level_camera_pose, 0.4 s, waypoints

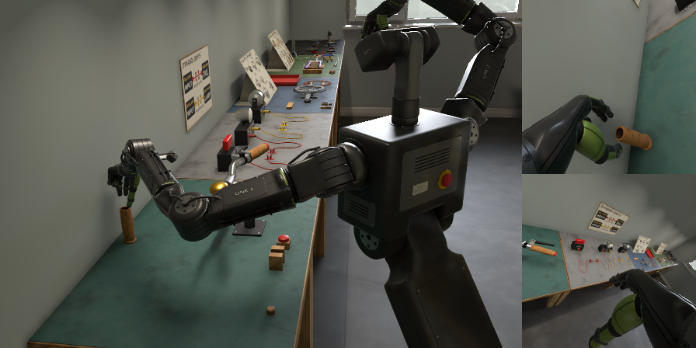R 350 248 1657, 0 100 0, -55 0 84, 96, tips 15 -12 123, 21 106 124, 4 106 125, -13 107 122, -28 104 102. L -419 618 1386, -24 97 4, 48 15 -86, 49, tips 15 -15 125, 23 -79 125, 6 -79 125, -10 -40 66, -22 -39 59. Base. Camera 765, -1 37 93, 100 4 0
R588562664500600500445500584096t500500500i500500500m500500500r500500500l500500500 L395655597476597504548515414049t500500500i500500500m500500500r500500500l500500500 B500500500

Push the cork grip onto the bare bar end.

R587562664500600500445500584096 L393669597476597504548515414050r500499499
